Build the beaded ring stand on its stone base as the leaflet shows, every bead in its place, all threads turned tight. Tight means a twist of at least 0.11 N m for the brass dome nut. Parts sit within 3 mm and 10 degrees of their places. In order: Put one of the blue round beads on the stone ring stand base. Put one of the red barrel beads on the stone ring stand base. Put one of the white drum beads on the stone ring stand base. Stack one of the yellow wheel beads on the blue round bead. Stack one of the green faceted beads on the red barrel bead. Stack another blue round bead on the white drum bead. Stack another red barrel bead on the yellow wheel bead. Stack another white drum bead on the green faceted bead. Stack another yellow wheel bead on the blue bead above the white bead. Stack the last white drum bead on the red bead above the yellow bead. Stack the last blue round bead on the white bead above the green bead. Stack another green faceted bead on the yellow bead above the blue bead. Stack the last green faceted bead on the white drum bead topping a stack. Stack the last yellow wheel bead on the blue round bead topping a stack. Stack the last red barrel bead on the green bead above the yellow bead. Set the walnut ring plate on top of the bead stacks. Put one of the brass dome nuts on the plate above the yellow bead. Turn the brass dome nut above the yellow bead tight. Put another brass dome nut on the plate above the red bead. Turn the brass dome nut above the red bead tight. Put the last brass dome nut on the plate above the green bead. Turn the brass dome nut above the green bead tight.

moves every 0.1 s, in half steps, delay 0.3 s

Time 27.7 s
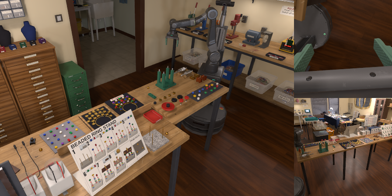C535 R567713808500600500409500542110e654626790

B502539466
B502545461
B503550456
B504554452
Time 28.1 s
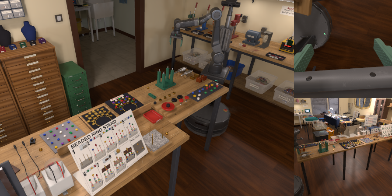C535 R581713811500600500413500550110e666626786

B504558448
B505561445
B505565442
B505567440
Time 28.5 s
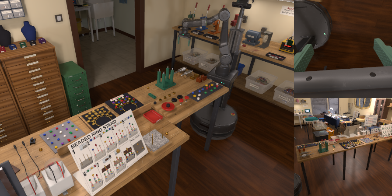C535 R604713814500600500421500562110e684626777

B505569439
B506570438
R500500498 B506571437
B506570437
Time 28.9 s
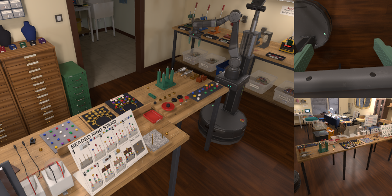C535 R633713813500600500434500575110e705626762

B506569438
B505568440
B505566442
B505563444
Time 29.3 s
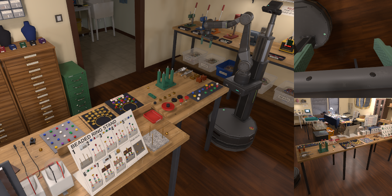C535 R663713807500600500450500587110e723626742

B504560447
B504556450
B504551454
B503546459
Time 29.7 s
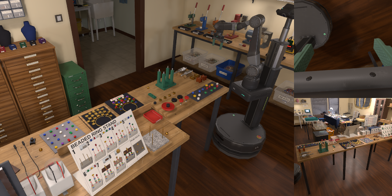C535 R691713794500600500468500595110e736626722

B502541464
B502536468
B501530473
B501523479
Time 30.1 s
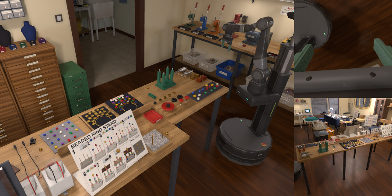C535 R705713785500600500478500598110e743626705

B501517485
B500510491
B500504497
B501503497
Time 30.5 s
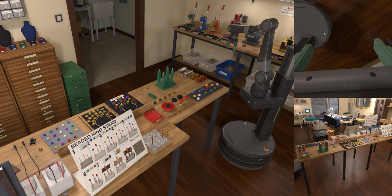C535 R714713778500600500485500599110e746626696

B504508493
B506515488
B509521484
B511526479
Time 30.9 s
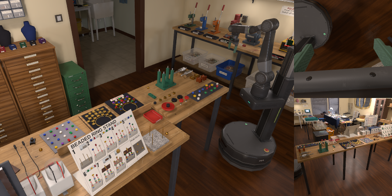C535 R715713776500600500487500599110e746626694

B513531474
B515535470
B518540466
B520545462
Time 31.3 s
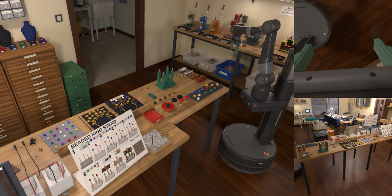C535 R719713768500600500493500600110e744626684

B522549459
B524552456
B525555453
B527558450
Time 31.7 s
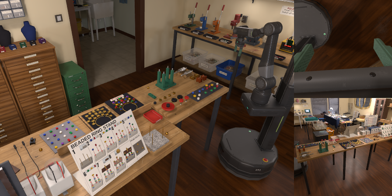C535 R723713754500600500505500600110e739626667

B528560448
B529562447
B529563446
B530564445
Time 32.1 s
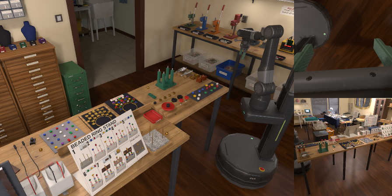C535 R727713734500600500520500598110e729626645

B530565445
B530565445
B530564445
B529563446
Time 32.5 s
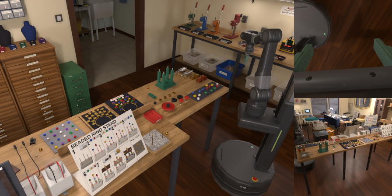C535 R727713711500600500536500593110e714626624

B528561448
B528559449
B527557451
B525554454
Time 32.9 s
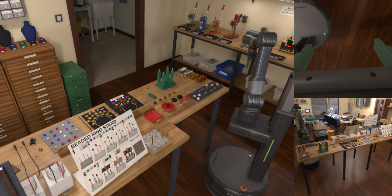C535 R723713689500600500551500586110e696626605

B522551457
B521547460
B519543464
B517539467
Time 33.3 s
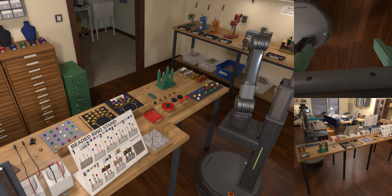C535 R717713671500600500563500577110e678626592

B515534471
B512529476
B510523481
B508518485
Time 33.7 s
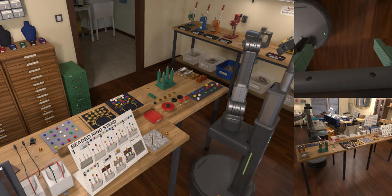C535 R711713658500600500571500570110e664626584

B505513489
B502507494
hold
hold
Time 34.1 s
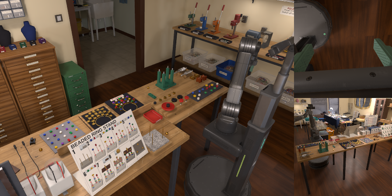C535 R708713652500600500575500567110e657626580

hold
hold
R470498501
R439498506
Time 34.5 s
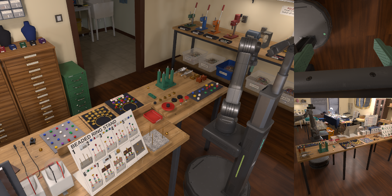C535 R708713652500600500575500566110e657626580

R412498511
R394498513
R386498514
R384498514
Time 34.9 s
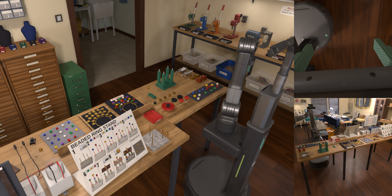C535 R696713654500600500575500566110e653625577

R384498514500498502500
R384498514
R384498514
R388498512
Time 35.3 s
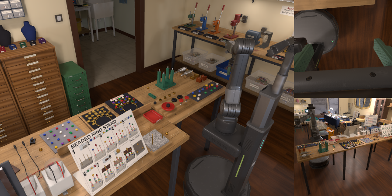C535 R671713657500600500574500567110e648624573

R406498510
R431498509
R463498504
R488498501
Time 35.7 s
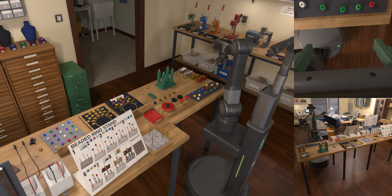C535 R647712660500600500574500567110e644624572

hold
hold
R476506477502496502500
R449514454505492507500
R425520434507488511500
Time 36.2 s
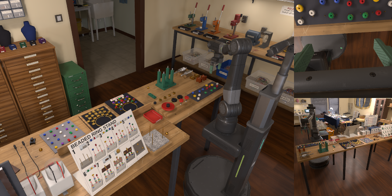C535 R642712661500600500574500567110e644624573

R410524424507486513500
R404526419506484515500
R404526417506484515500
R402524417508486515500
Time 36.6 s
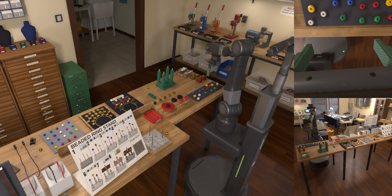C535 R627717648493600504568502573110e646623561

R402524417508486515500
R402526415506484515500
R402526417506484517500
R402526417506484517500
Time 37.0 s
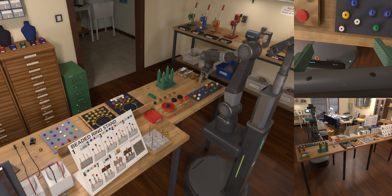C535 R608722632483598509560503580110e653624550

R404524415506484515500
R409520410506484515500
R418514403506484517500
R443500389504484519500
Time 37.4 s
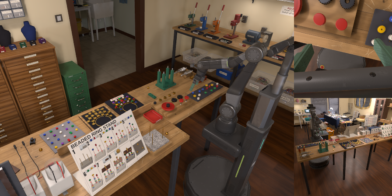C535 R587727613472595511550504587110e659624550

R469486378500482520500
R489476376500482518500
R501472379500484516500
R507470382498486516500
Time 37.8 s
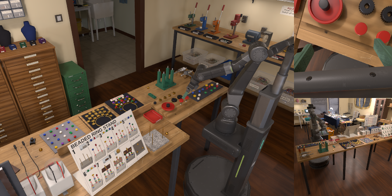C535 R572729590460591512539505592110e669626555

R506470384498486516500
R504470386498484516500
R504472386499484514500
R505470382499486514500
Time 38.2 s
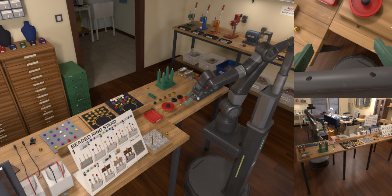C535 R572723564448585508527508596110e683631573

R505468376498484516500
R506468372498484516500
R506468370501484514500
R506466370500484516500
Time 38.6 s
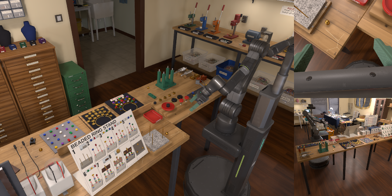C535 R573716538438578502516510598110e672631589

R508466372500484516500
R505484392499486514500
R504516428499490508500
R502528462500494504500
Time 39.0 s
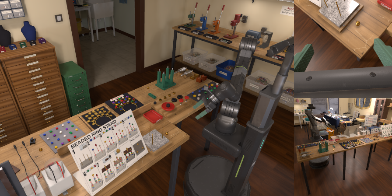C535 R576708506428569494501510599110e656626581

R499516486
hold
hold
hold
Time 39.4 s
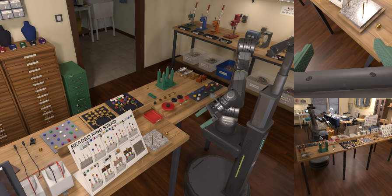C535 R576712496426566490496510599110e651624571

hold
hold
R498498502
hold
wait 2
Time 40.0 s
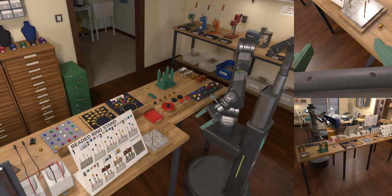C535 R576712496426566490496511599110e651624571

R498504534500502496500
R497510570501504492500
R495512600499506488500
R493514620500508484500
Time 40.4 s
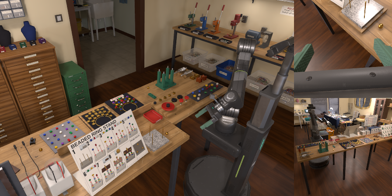C535 R576712501427568491497510599110e652625573

R494516628500508484500
R495516626502508484500
R495516622502510484500
R494516616502510484500
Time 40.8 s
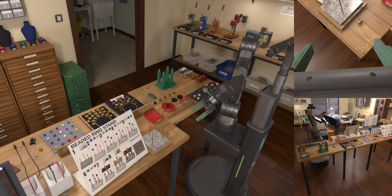C535 R574715523434575493503511599110e666629588

R492514612501508486500
R493514608503508486500
R493514608503508486500
R493514608502508484500
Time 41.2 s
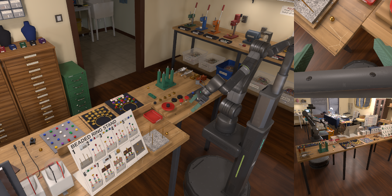C535 R573719549443582497510510599110e684633581

R495514608502508484500
R494516614504508484500
R495518622504510484460
R507522623502510482460
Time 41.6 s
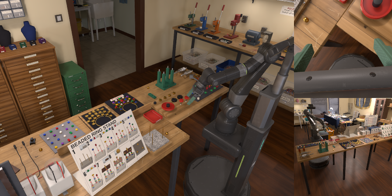C535 R572722573452588500516509598110e682629559

R523528623500510482460
R542536617500510482500
R557544609500508482500
R565546603498508482460
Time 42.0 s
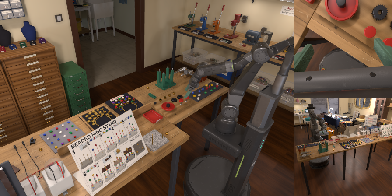C535 R575728602464593503524506597103e661624552

R570548602498510482460
R572548600498510482478
R572548598498508482500
R570546598498508482500
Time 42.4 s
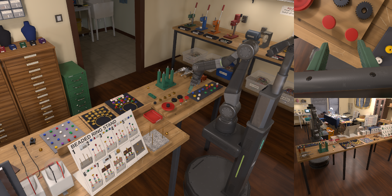C535 R588737622475597503530505595031e644623560

R572546598498508480500
R572548598498508482500
R570546596498508482500
R560540581500508484500
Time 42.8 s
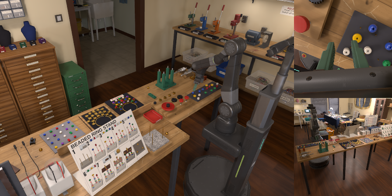C535 R604747644488599501536503593030e633626579

R546530561499506488500
R526516535
hold
R502500500502500498500
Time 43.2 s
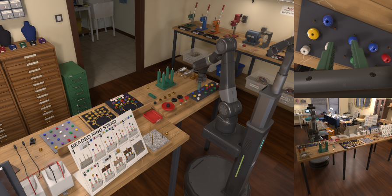C535 R617756662498600499541501591030e629632597

hold
hold
R500514496
R500530496
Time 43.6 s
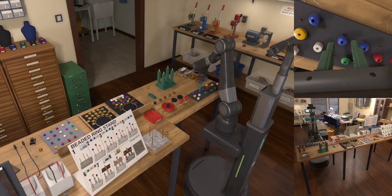C535 R618756664500600500541500591030e629633598

R500536496
R500534496500500500487
R500520498
hold
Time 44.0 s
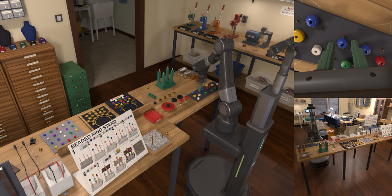C535 R618762663500600500541500591030e627634602

hold
R500496498
R500470498500500500496
R497442492
R476436459
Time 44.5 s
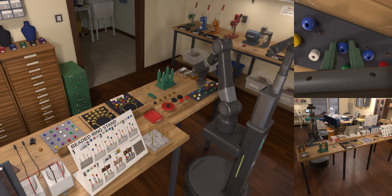C535 R618765663500600500541500591020e627635603

R451446426
R438458405
R432466398
R432470398
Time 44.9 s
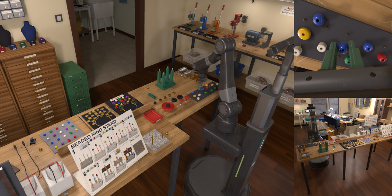C535 R613752655500600500541500591020e629630590

R432472398
R433472396
R433470396
R432470398
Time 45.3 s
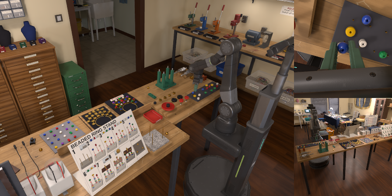C535 R597745633500600501541499591020e633625573

R432472398
R430472398
R430470398
R432470398
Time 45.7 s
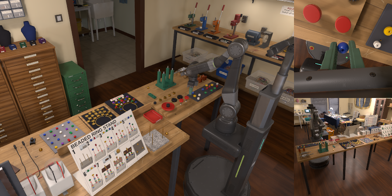C535 R582739610500600501541499591020e638624562

R432472398
R430472398
R430470400498500500500
R430470400
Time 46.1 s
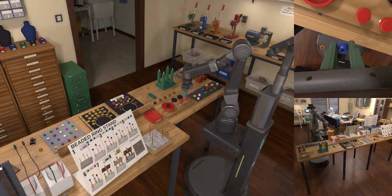C535 R569733590500600501541499591020e640624559

R430472398
R430476398
R430480398
R431490396
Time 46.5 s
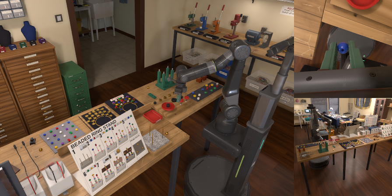C535 R554726568500600501541499591020e634624557

R431500394
R431510396
R431518396
R431522396
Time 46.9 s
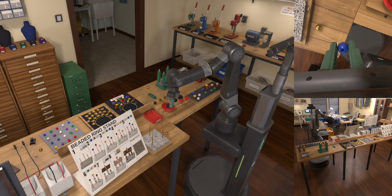C535 R539723545500600501542499591020e621627550

R432522398
R432522398
R434522398
R443520413
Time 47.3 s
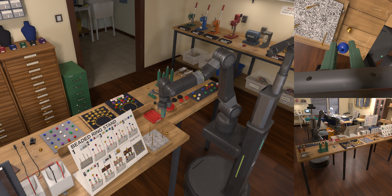C535 R522727519501600501542499591020e605634539

R457516435
R476508465
R493502489
hold
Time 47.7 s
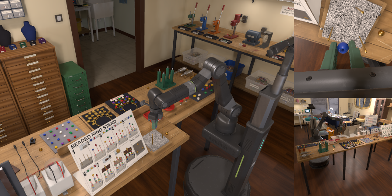C535 R510731501501600501541499591020e592643528

hold
hold
hold
hold
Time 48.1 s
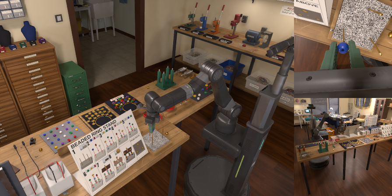C535 R508732498500600500541500591020e592644527

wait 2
R508512501
R512524499
R508524499
R502522500
R502538502
